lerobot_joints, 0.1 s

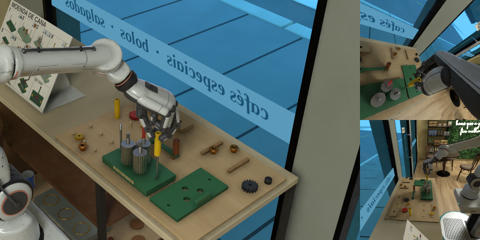R joints 0 -19 125 -49 56 42, 506 -82 214, 2 -4 -100, 76 -64 4, 9, tips 21 51 177, 34 83 178, 9 80 178, -14 61 79, -31 59 72. Torso joints 506. Base. Camera -379 -1063 1176, 58 58 -57, 73 -68 5
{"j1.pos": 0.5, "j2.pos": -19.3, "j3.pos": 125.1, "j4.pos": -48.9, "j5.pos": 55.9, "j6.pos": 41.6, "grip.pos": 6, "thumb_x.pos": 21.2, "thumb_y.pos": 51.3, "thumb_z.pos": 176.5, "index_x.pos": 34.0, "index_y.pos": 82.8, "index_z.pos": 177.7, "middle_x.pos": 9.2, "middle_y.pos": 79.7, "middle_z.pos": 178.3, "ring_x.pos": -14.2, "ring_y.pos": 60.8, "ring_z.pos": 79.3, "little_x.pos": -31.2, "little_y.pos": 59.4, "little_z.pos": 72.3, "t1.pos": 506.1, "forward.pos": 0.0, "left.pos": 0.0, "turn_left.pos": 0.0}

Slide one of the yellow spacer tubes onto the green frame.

{"j1.pos": 0.4, "j2.pos": -17.9, "j3.pos": 129.0, "j4.pos": -50.4, "j5.pos": 50.7, "j6.pos": 47.6, "grip.pos": 0, "thumb_x.pos": 19.9, "thumb_y.pos": 60.7, "thumb_z.pos": 173.6, "index_x.pos": 33.0, "index_y.pos": 78.6, "index_z.pos": 176.5, "middle_x.pos": 9.0, "middle_y.pos": 74.3, "middle_z.pos": 176.0, "ring_x.pos": -14.4, "ring_y.pos": 61.2, "ring_z.pos": 78.9, "little_x.pos": -30.4, "little_y.pos": 59.0, "little_z.pos": 72.1, "t1.pos": 506.0, "forward.pos": 0.0, "left.pos": -0.1, "turn_left.pos": 0.0}
